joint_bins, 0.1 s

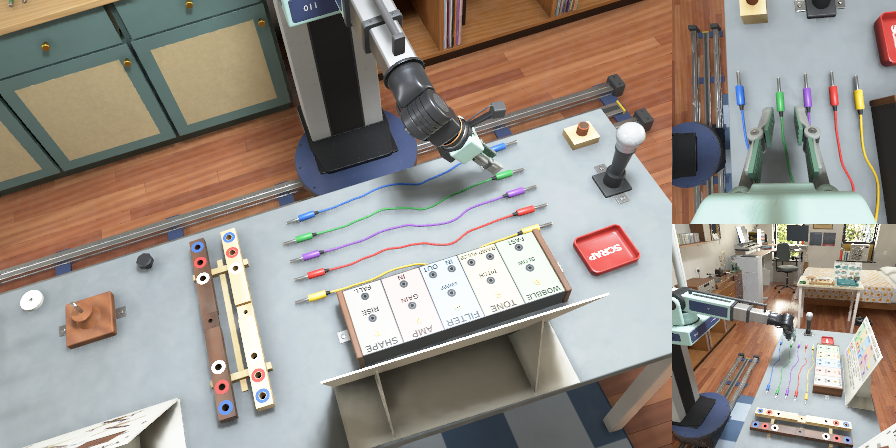R joints -4 81 68 85 37 -78 89, 665 177 880, 4 59 -80, 100 -4 2, 26. Torso joints 667. Base. Camera 1392 -210 1903, -56 3 -83, 26 96 -14

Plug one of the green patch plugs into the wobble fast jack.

128 127 128 128 128 129 127 69 128 128 128 128
